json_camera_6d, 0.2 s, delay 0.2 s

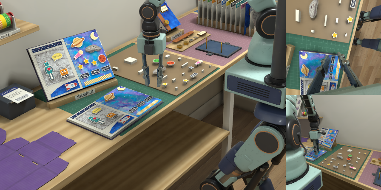R 40 -57 1810, 5 87 49, 97 8 -25, 33. Base. Camera 917, -4 -87 -49
{"arm": {"position": [0.040, -0.057, 1.810], "rotation": [0.254, -0.481, 0.839, 0.966, 0.081, -0.245], "gripper": 0.033}, "base": [0.000, 0.000, 0.000]}

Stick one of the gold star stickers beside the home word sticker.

{"arm": {"position": [0.056, -0.071, 1.832], "rotation": [-0.030, -0.484, 0.874, 0.998, -0.058, 0.002], "gripper": 0.033}, "base": [0.000, 0.000, 0.000]}
